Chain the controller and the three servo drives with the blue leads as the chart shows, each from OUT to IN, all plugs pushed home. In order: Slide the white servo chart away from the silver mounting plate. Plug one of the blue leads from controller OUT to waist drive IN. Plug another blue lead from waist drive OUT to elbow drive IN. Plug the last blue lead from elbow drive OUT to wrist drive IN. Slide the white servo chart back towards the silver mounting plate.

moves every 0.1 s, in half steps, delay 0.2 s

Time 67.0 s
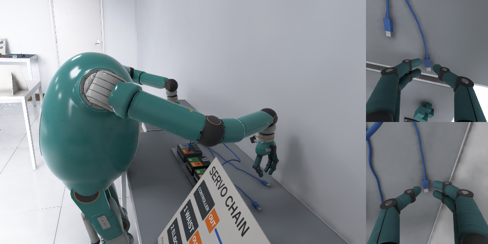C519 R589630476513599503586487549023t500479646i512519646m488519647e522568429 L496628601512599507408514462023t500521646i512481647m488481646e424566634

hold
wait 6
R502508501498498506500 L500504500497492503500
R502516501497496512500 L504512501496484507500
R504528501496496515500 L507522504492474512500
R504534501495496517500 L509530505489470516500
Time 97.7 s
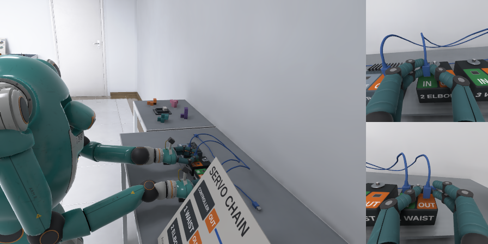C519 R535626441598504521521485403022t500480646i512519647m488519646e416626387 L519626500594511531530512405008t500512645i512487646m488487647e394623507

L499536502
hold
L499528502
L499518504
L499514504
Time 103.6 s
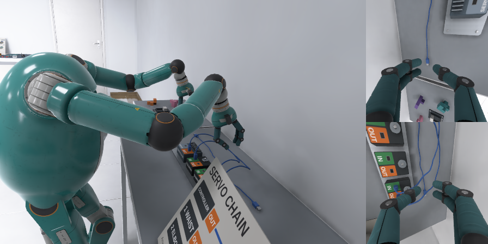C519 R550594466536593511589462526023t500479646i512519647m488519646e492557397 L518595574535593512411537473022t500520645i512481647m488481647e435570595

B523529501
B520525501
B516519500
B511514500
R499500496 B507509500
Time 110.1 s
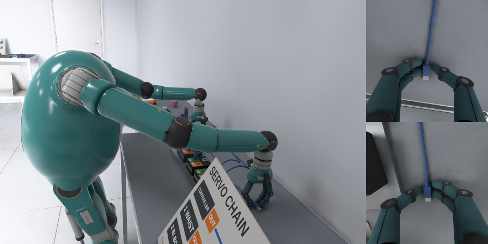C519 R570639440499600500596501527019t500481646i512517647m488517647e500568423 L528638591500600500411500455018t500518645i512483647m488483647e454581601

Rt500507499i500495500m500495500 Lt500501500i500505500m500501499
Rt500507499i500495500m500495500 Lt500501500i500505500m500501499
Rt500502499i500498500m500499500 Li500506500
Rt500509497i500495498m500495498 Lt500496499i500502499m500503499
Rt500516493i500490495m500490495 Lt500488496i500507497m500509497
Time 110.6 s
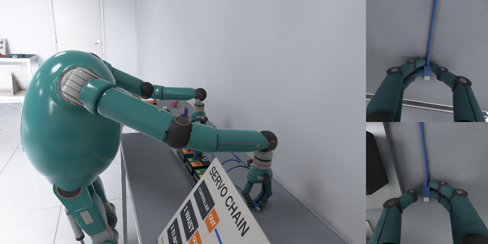C519 R570639440499600500596501527012t500483647i512512647m488512647e500568423 L528638591500600500411500455012t500517646i512489647m488486647e454581601

Rt500522490i500486493m500486493 Lt500482492i500512494m500514495
Lt500481491i500514493m500515494
Ri500487494m500486494
Rt500519491 Li500514494m500515494
hold
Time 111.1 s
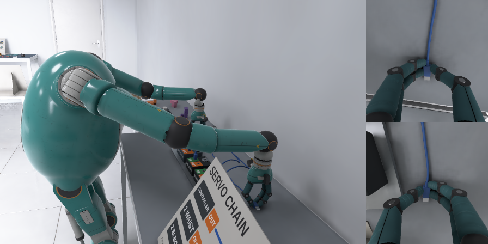C519 R570639440499600500596501527008t500485645i512510646m488511646e500568423 L528638591500600500411500455007t500514645i512491646m488488646e454581601

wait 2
R506500502501500498500 L506498502501500498500
R512496503501500496500 L513494504501502496500
R521488508502500492500t500517492i500489495m500488495 L524488505502504492500
R528482512503500488500t500513494i500491496m500491496 L529484506505504489500
R536482521504500485500 L536484512506506485500
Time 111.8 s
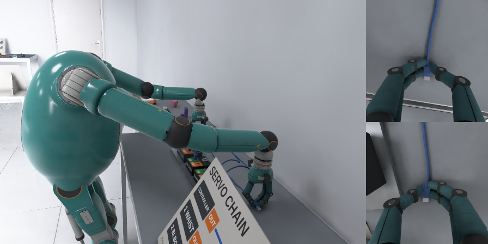C519 R572639441500600500596500527008t500485645i512510646m488511646e500568423 L529637591501600501411501455007t500514645i512491646m488488647e455581601

R542484529506500481500 L541488522507508483500
R548488537507500477500 L546492534508510479500
R552490542508498473500 L549496541509512476500
R553492548508498471500 L549498545510512472500
R555490549508500471500 L549496545510512472500
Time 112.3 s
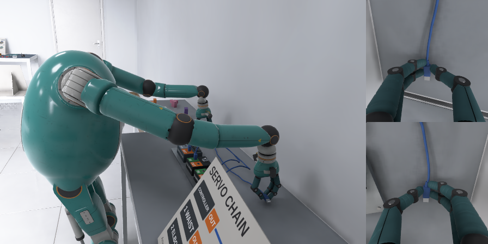C519 R582635447516599504595484527008t500486645i512510646m488511646e501567426 L540633596516599506409517461007t500514645i512491646m488488647e457577601

R551484548508500473500 L544490544509510476500
R544474544507500475500 L539476538509508477500
R527452535506500481500 L529452529507506481500
R514428529504500485500 L517428520504504485500
R504410524503500488500e501466467 L507410512503502488500e491470533
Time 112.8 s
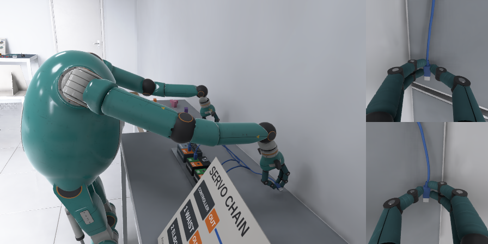C519 R596631459539591511588459525008t500486645i512510646m488511646e502568432 L553630608539592512413540472007t500514645i512491646m488488647e456577603

R491406523504498493500e501460467 L496406507502500492500e493466533
R475404528504498495500 L485404500502500494500e489468532
R459406534501500496500 L474406490501500496500e484474533
R443408540501500498500t500514494m500489496 L461410483
R433408543501500498500t500516493i500489495m500488495 L452410478501500498500
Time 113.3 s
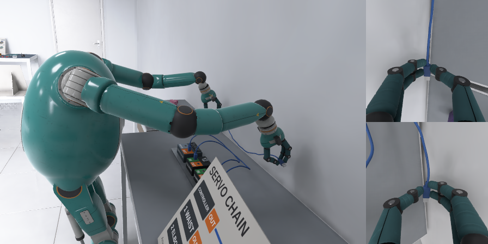C519 R596607467548587515583450524008t500486645i512510646m488511646e502560424 L554607611548587514417550476007t500514645i512491646m488488647e453569611

R429408544t500518492i500487495m500486495 L450408477
R427408545t500519491i500487494m500486494 L449408475
R427408545502500501500 L449410475498498499500
R427410545 L449410475
R429414544500500500500 L453414476500500500500
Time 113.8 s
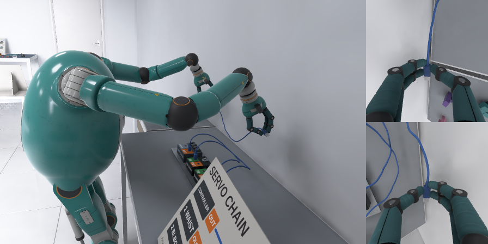C519 R579582478550585514582448524007t500486645i512510646m488511646e501551417 L542582606550585515418552476007t500514645i512491646m488488647e448563619

R436420540e506456514 L457418477e499458510
R451438532500500500500 L467438484500500500500e494456513
R469460520t500516493i500488495m500487495 L478460490e492460512
R484482512t500513495i500491497m500490496 L490482493e494476507
hold
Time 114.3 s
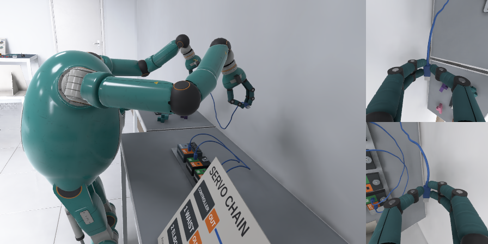C519 R562561489552584515581446523007t500486645i512510646m488511646e502541419 L530561600551585515419553476007t500514645i512491646m488488647e447553623

Ri500491496
hold
hold
hold
hold
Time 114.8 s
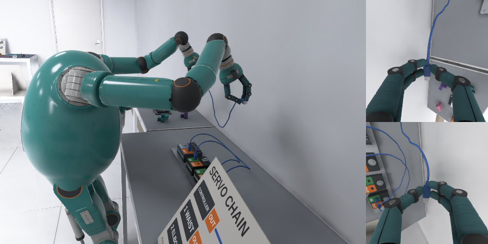C519 R560559491551585515581447523008t500486645i512510646m488511646e502540420 L528558599551585515419553476007t500514645i512491646m488488647e446550624

B499498500
B496495500
B491489500
B487483500
B483478501
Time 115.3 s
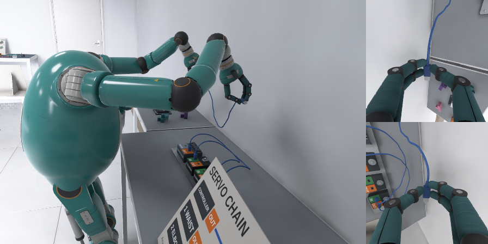C519 R560559490551585515581447524008t500486645i512510646m488511646e502540419 L528559598551585515419553476007t500514645i512491646m488488647e446550622

B479474501
B476470500
L498500499 B474467500
B473465501
B472464501
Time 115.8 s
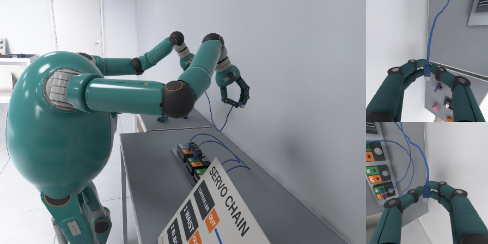C519 R554559476551585515581447524008t500486645i512510646m488511646e496540405 L522559584551585515419553476007t500514645i512491646m488488647e440550608

B471464501
B472464500
B473465500
B475467501
B477471501
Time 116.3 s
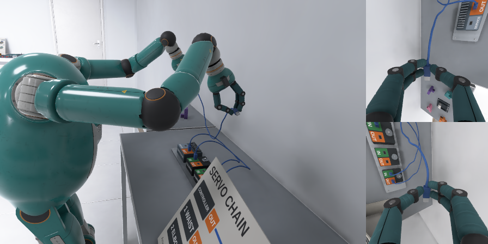C519 R545558453551585515581447524008t500486645i512510646m488511646e487540382 L513558561551585515419553476007t500514645i512491646m488488647e430550586

B480475501
B484480500
B488485500
B492490500
hold
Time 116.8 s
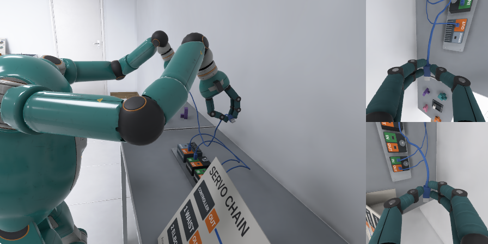C519 R538558436551585515581447524008t500486645i512510646m488511646e480540365 L505558544551585515419553476007t500514645i512491646m488488647e423550568

R501500502
hold
hold
hold
hold
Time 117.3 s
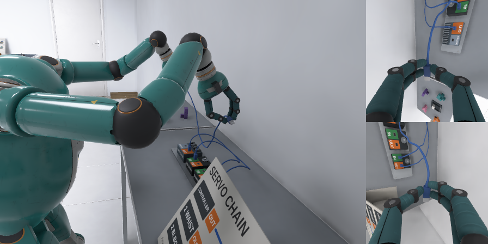C519 R537558433551585515581447524008t500486645i512510646m488511646e479540362 L504559541551585515419553476007t500514645i512491646m488488647e422550565

hold
hold
hold
hold
hold
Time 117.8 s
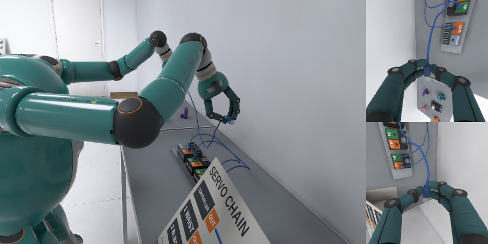C519 R537558433551585515581447524008t500486645i512510646m488511646e479540362 L504558541551585515419553476007t500514645i512491646m488488647e422550565

hold
hold
R498498499505502497500 L499498496497498495500
R496498499509506497500 L499498489491494489500
R494502500518510495500 L497504480485488481500
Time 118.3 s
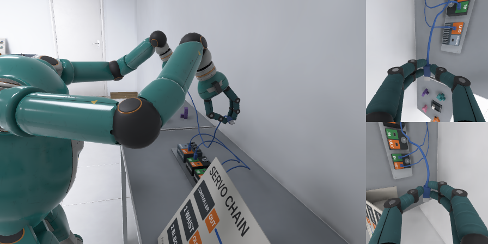C519 R537558433551585515581447524008t500486645i512510646m488511646e479540362 L504558541551585515419553476007t500514645i512491646m488488647e422550565

R491508502527514493500 L499512475478482475500
R489514501534518489500 L499518466474478467500
R489516501537520488500 L501520463470476462500
R489516503539520489500 L500520458468474461500
R491516503539522489500 L500520458466474461500
